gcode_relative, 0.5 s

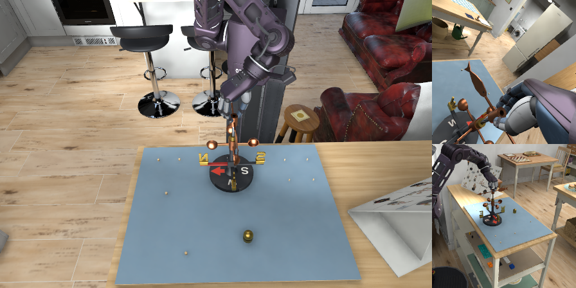R 460 38 260, 2 -2 -100, 65 -76 3, 11, tips 12 27 104, 20 51 105, 4 50 105, -8 37 47, -18 35 42. Base. Camera 956 160 721, -63 -22 -74, -32 95 -1

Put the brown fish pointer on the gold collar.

G91 G1 X-0.5 Y-0.4 Z-14.8 A0.0 B0.0 C0.0 S0.0
